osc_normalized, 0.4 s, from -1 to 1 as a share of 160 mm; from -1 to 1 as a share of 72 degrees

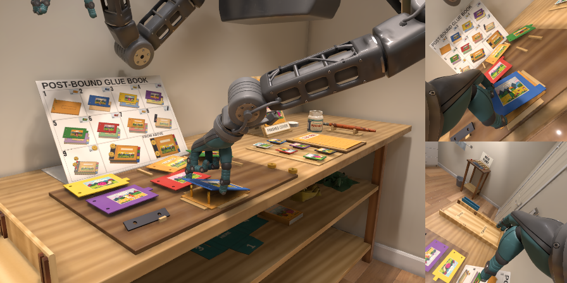R 506 -214 432, 0 0 -100, 100 0 0, 96, tips 15 -12 123, 21 106 124, 4 106 125, -13 107 122. L 358 98 54, 7 -1 -100, 11 99 0, 55, tips 15 -8 124, 21 -42 64, 4 -115 125, -10 -41 66. Base. Camera 883 596 333, -71 -67 -24, -69 73 0

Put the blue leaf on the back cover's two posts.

[0.000, 0.000, 0.000, 0.000, 0.000, 0.000, -1.00, 0.000, 0.000, 0.000, 0.000, 0.000, 0.000, 0.000, 0.000, 0.000, 0.000, 0.000, 0.000, -0.001, 0.002, -0.030, 0.000, 0.000, 0.000, 0.16, 0.000, 0.000, 0.000, 0.000, 0.000, 0.000, 0.000, 0.000, 0.000, 0.000, 0.000, 0.000, 0.000, 0.000, 0.000]
